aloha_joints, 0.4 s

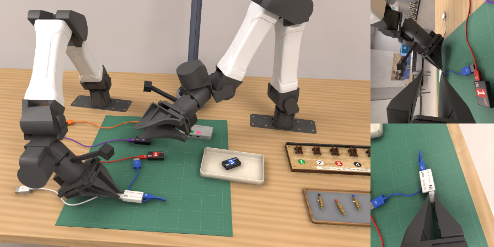R joints 10 33 96 44 55 99, 450 -96 27, -1 57 -82, 100 4 2, 10. L joints 62 6 147 -45 118 100, 310 -74 105, 82 -51 -27, -24 13 -96, 35. Camera 921 162 610, -79 -16 -60, -19 98 0
[1.078, 0.110, 2.563, -0.788, 2.067, 1.743, 0.47, 0.177, 0.582, 1.676, 0.774, 0.968, 1.734, 0.13]

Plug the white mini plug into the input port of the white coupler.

[1.078, 0.110, 2.563, -0.788, 2.067, 1.743, 0.47, 0.177, 0.592, 1.690, 0.736, 0.970, 1.739, 0.00]
